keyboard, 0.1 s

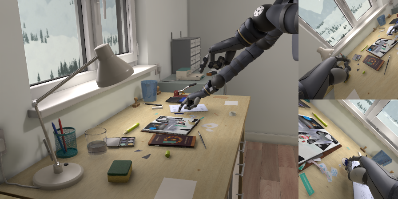R 207 469 1545, -21 98 5, -95 -21 24, 0, tips 33 78 94, 29 110 122, 5 40 64, -10 37 59, -22 37 54. L 208 163 919, -17 98 11, 81 21 -55, 0, tips 32 -78 95, 29 -110 121, 5 -40 64, -10 -38 59, -22 -37 55. Camera 474, -1 24 97, 100 4 0

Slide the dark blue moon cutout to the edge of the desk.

R> f3 q1
